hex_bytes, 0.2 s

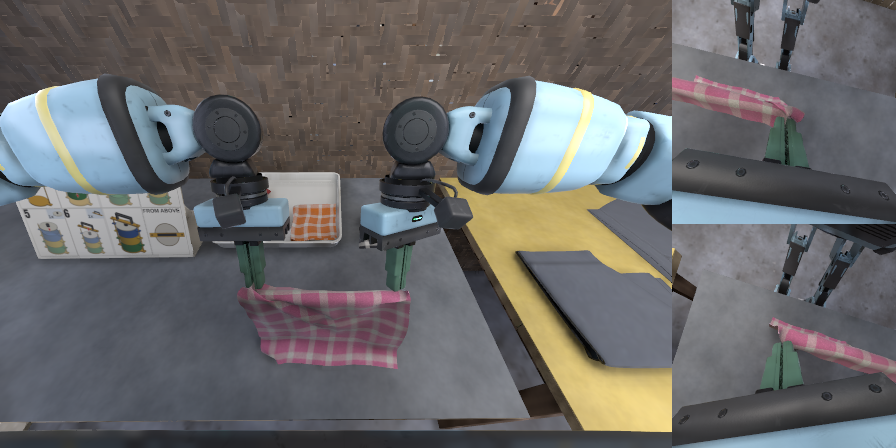R 92 305 177, 0 90 -43, -86 -22 -45, 1. L -123 303 178, 0 90 -43, -100 0 -1, 2. Base. Head 0 46. Camera 1308, 0 72 70, 100 0 0

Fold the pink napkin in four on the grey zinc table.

7477958418247C7801FFF7227FF8508027C2801FFF800800800800800
